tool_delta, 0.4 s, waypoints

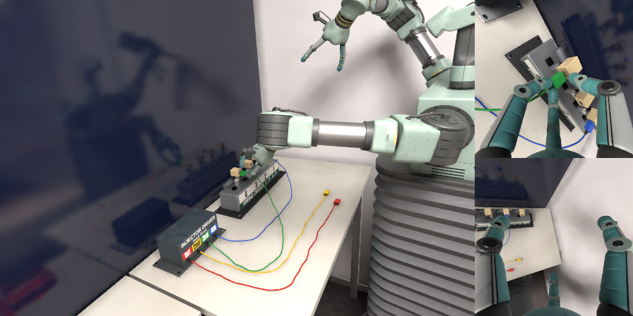R 315 66 1155, -27 68 68, 92 -3 40, 142, tips 0 -82 147, 71 41 147, -71 41 147. L -7 463 1042, -56 75 34, -64 -66 40, 23, tips 0 35 147, 11 -5 148, -9 -6 147. Base. Camera 630, -4 36 93, 99 11 0

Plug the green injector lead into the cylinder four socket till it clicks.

R500500500500500500500 L501528510500500500492t500501500i493507496m514506494 B500500500
